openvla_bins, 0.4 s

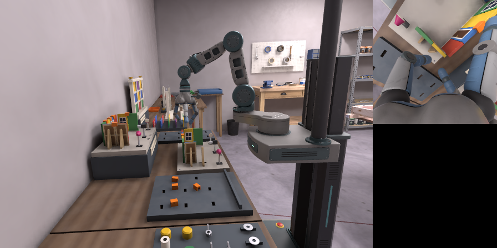R -3 -14 1153, 3 99 11, -100 3 -2, 29, tips 0 -24 158, 123 0 139, 0 24 157, -123 0 139. Base. Camera 402, -5 -97 -24

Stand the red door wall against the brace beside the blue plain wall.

149 112 195 169 126 127 46 128 128 128 128 128 128 128 128 128 128 128 128 128 128 128
